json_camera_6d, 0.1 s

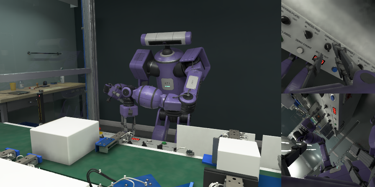R -110 42 1505, 63 32 -71, 59 39 71, 128. L -69 232 1239, 0 99 17, -93 7 -37, 40. Camera 1299, -1 -99 -17
{"right": {"position": [-0.110, 0.042, 1.505], "rotation": [-0.501, 0.863, -0.055, 0.593, 0.389, 0.705], "gripper": 0.128}, "left": {"position": [-0.069, 0.232, 1.239], "rotation": [0.379, 0.152, -0.913, -0.925, 0.066, -0.373], "gripper": 0.040}}

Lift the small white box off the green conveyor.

{"right": {"position": [-0.110, 0.042, 1.505], "rotation": [-0.501, 0.863, -0.055, 0.593, 0.389, 0.705], "gripper": 0.128}, "left": {"position": [-0.070, 0.207, 1.235], "rotation": [0.377, 0.154, -0.913, -0.926, 0.070, -0.371], "gripper": 0.040}}
